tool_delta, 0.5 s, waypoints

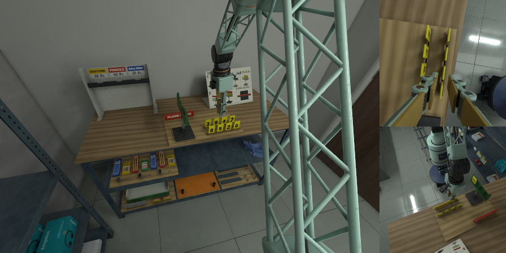R 192 529 807, 12 99 3, 27 0 -96, 24. Base. Camera 710, 0 63 78, 100 0 0

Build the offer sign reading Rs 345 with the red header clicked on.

R500504556501524500500 B500500500
